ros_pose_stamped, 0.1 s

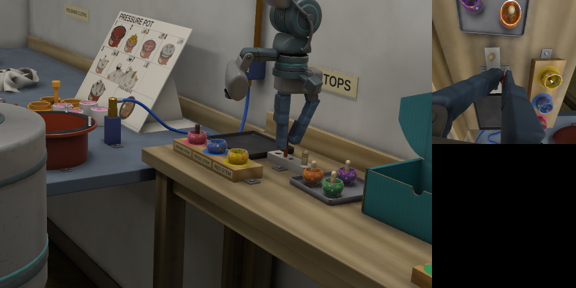R 621 -239 57, -1 1 -100, -80 60 1, 7. Camera -554 -955 442, 77 58 -28, 61 -79 5
pose: {position: {x: 0.6211, y: -0.2392, z: 0.0572}, orientation: {x: 0.445, y: -0.895, z: -0.004, w: 0.002}}
gripper: {position: 0.0067}

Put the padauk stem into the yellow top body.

pose: {position: {x: 0.6135, y: -0.2350, z: 0.0791}, orientation: {x: 0.445, y: -0.895, z: -0.004, w: 0.002}}
gripper: {position: 0.0000}
